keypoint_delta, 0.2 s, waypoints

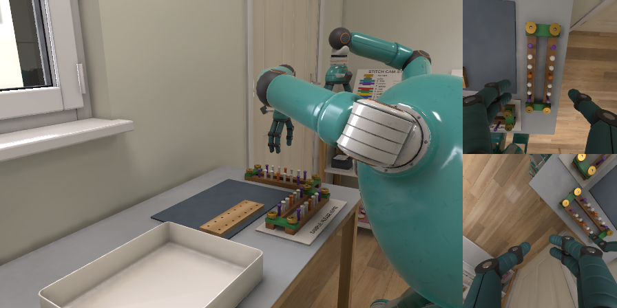R 363 193 1261, 1 100 0, -97 1 -23, 29, tips 0 -24 145, 12 23 147, -12 23 147. L 169 306 1212, -1 100 0, 56 1 83, 91, tips 0 55 146, 12 -54 147, -12 -54 147. Base. Camera 445, -1 27 96, 100 2 0

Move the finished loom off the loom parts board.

R500500500504500501495500499t500501500i500500500m500500500 L500495500503500504497500496t500501500i500500500m500500500
